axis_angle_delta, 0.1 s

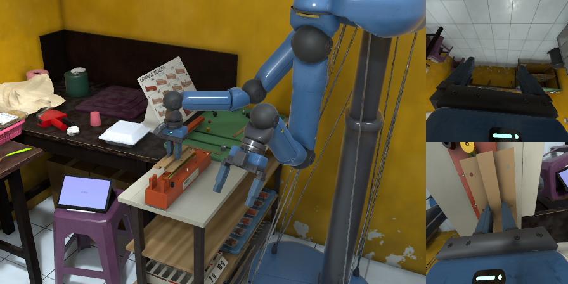R 549 96 117, 0 0 -100, 98 -18 0, 22. L 227 544 278, 23 52 -83, -91 41 0, 94. Base. Camera 43 1523 932, 21 -87 -45, -97 -25 2

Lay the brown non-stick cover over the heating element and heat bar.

right position: -0.1 0.0 -0.5; gripper: 0.0
left position: 0.0 0.0 0.0
base: 0.0 0.0 0.0
